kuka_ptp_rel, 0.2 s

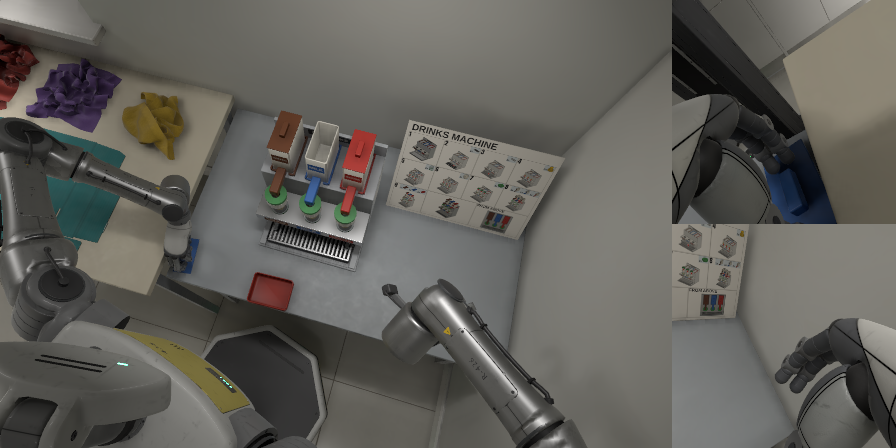R joints 106 84 -111 134 -120 76 -69, 475 -330 342, 0 0 -100, 82 -57 0, 66, tips 12 9 134, 26 92 136, 7 92 135, -11 43 71. L joints 46 74 -95 121 97 -58 -111, 291 359 32, -1 0 -100, 90 44 -1, 54, tips 13 -16 134, 26 -86 135, 7 -86 135, -11 -44 71. Torso joints 783. Base. Camera 259 -214 1271, 27 18 -94, 55 -83 0

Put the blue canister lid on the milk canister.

R: GRIP(66.5)
L: PTP_REL {A1 -0.19, A2 -0.20, A3 -0.06, A4 -0.16, A5 -0.20, A6 0.15, A7 0.04}
L: GRIP(54.2)
